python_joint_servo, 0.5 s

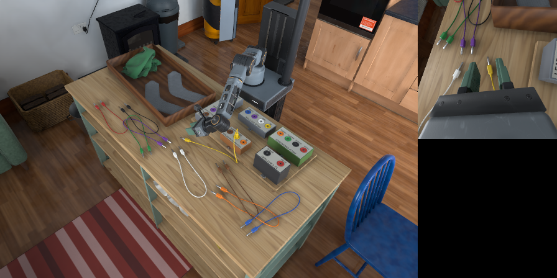R joints -22 61 56 -57 78 -62, 671 82 98, 26 -78 -57, -96 -27 -6, 34. Torso joints 478. Base. Camera 1367 851 1171, -49 -46 -74, -69 72 1
arm.servo_j([-0.386, 1.061, 0.975, -0.993, 1.362, -1.074])
arm.gripper.move(0.034)
torso.move(0.478)
base.move(0.000, 0.000, 0.000)

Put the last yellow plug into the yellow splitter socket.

arm.servo_j([-0.378, 1.142, 0.935, -1.089, 1.347, -1.104])
